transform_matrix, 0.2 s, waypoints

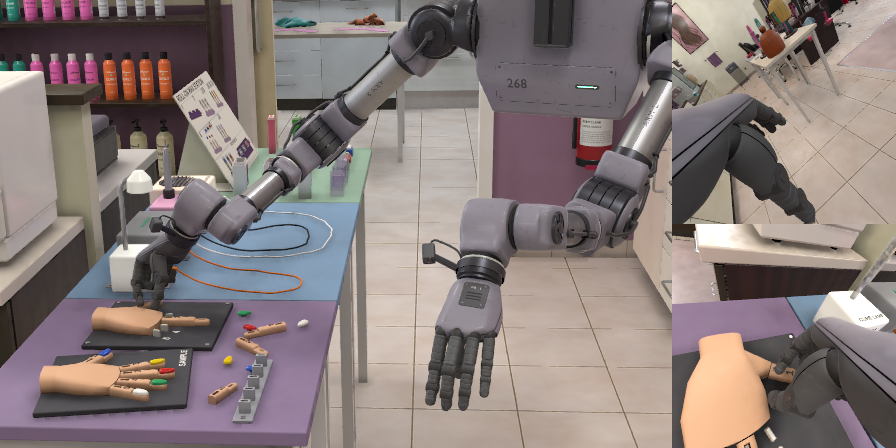R 367 -689 35, 34 -1 -94, -37 -92 -13, 12, tips 15 26 125, 22 61 124, 5 43 74, -11 40 66, -27 38 60. L 677 13 139, 14 -4 -99, -98 -11 -14, 96, tips 15 12 123, 26 -105 124, 5 -106 125, -16 -106 122, -40 -102 103. Base. Camera 1824 401 739, -86 -41 -30, -42 91 -2
right matrix: 0.866 -0.369 0.337 0.367 -0.390 -0.921 -0.006 -0.689 0.313 -0.126 -0.941 0.035; gripper: 0.012; thumb: 0.015 0.026 0.125; index: 0.022 0.061 0.124; middle: 0.005 0.043 0.074; ring: -0.011 0.040 0.066; little: -0.027 0.038 0.060
left matrix: 0.099 -0.985 0.141 0.677 -0.994 -0.106 -0.041 0.013 0.055 -0.136 -0.989 0.139; gripper: 0.096; thumb: 0.015 0.012 0.123; index: 0.026 -0.105 0.124; middle: 0.005 -0.106 0.125; ring: -0.016 -0.106 0.122; little: -0.040 -0.102 0.103
base: 0.000 0.000 0.000

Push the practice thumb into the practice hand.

right matrix: 0.867 -0.375 0.328 0.362 -0.406 -0.914 0.029 -0.679 0.289 -0.158 -0.944 0.014; gripper: 0.022; index: 0.024 0.083 0.128; middle: 0.005 0.043 0.073; little: -0.027 0.038 0.059
left matrix: 0.099 -0.985 0.140 0.675 -0.994 -0.106 -0.037 0.017 0.051 -0.135 -0.989 0.138
